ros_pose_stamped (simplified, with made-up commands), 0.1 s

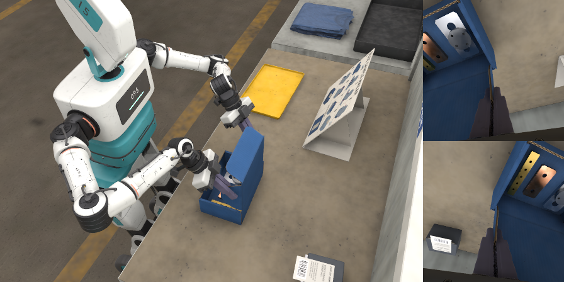R 540 -139 174, 56 12 -82, -20 98 0, 2. L 550 99 174, 55 -17 -82, 28 96 0, 2. Base. Camera 794 -795 1187, -29 62 -73, 93 36 -7
right_pose: {position: {x: 0.5400, y: -0.1388, z: 0.1740}, orientation: {x: -0.097, y: 0.948, z: 0.031, w: 0.301}}
right_gripper: {position: 0.0021}
left_pose: {position: {x: 0.5497, y: 0.0994, z: 0.1739}, orientation: {x: 0.137, y: 0.943, z: -0.044, w: 0.300}}
left_gripper: {position: 0.0020}
base: {forward: 0.0000, left: 0.0000, turn_left: 0.000}

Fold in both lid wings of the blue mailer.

right_pose: {position: {x: 0.5422, y: -0.1451, z: 0.1720}, orientation: {x: -0.213, y: 0.929, z: 0.063, w: 0.295}}
right_gripper: {position: 0.0014}
left_pose: {position: {x: 0.5517, y: 0.1061, z: 0.1729}, orientation: {x: 0.247, y: 0.920, z: -0.079, w: 0.292}}
left_gripper: {position: 0.0000}
base: {forward: 0.0002, left: -0.0001, turn_left: 0.000}
